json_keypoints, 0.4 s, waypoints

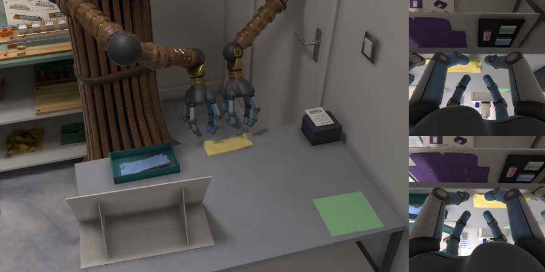R 508 115 54, 45 -12 -89, 78 54 32, 55, tips 0 -37 179, 38 0 179, 0 37 179, -38 0 179. L 543 269 54, 45 -11 -88, -44 84 -33, 55, tips 0 38 179, 38 0 179, 0 -37 179, -37 0 179. Base. Camera 1887 -675 1296, -68 39 -62, 50 86 -1
{"right": {"points": [454.0, 128.7, 160.9, 478.6, 94.6, 42.4, 536.7, 134.8, 66.5], "thumb": [0.0, -37.0, 178.9], "index": [37.8, 0.2, 179.1], "middle": [-0.1, 37.3, 179.1], "ring": [-37.5, 0.3, 178.8]}, "left": {"points": [488.9, 282.1, 159.9, 526.7, 300.5, 41.4, 559.6, 237.4, 66.0], "thumb": [0.0, 37.7, 178.9], "index": [37.6, -0.1, 179.0], "middle": [0.1, -37.2, 179.0], "ring": [-37.3, 0.2, 179.1]}, "base": [0.0, 0.0, 0.000]}

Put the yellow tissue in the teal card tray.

{"right": {"points": [528.1, 115.6, 175.4, 497.0, 91.0, 56.1, 561.3, 129.7, 54.9], "thumb": [0.0, -37.3, 178.5], "index": [37.8, -0.2, 179.1], "middle": [0.0, 36.6, 178.8], "ring": [-36.8, 0.2, 178.7]}, "left": {"points": [564.4, 258.8, 175.3, 547.7, 294.9, 56.1, 586.8, 230.9, 54.8], "thumb": [0.0, 37.5, 178.9], "index": [37.8, -0.1, 179.3], "middle": [-0.1, -37.1, 178.7], "ring": [-37.0, 0.3, 178.9]}, "base": [-0.1, 0.1, 0.000]}
